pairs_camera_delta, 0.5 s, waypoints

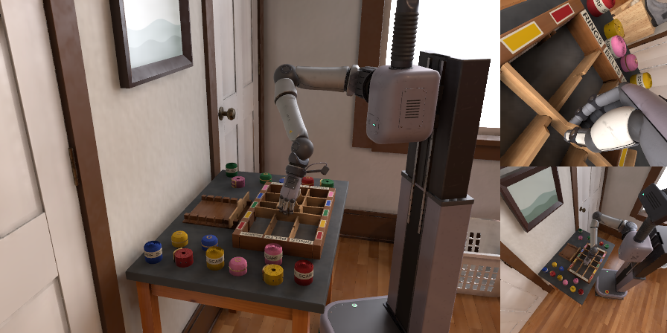R 125 141 1352, -6 81 58, -39 51 -76, 0, tips 12 30 106, 18 41 101, 4 45 105, -10 45 101. Base. Camera 679, -2 -93 -36

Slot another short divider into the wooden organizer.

position x=+0 y=+9 z=+3 rotation rx=-0.9 ry=+0.9 rz=-2.2 grip=-1 thumb thumb_x=+3 thumb_y=+18 thumb_z=-6 index index_x=-2 index_y=-12 index_z=-7 middle middle_x=+0 middle_y=-1 middle_z=-1 ring ring_x=+0 ring_y=-2 ring_z=-1 | base forward=+0 left=+0 turn_left=+0.0
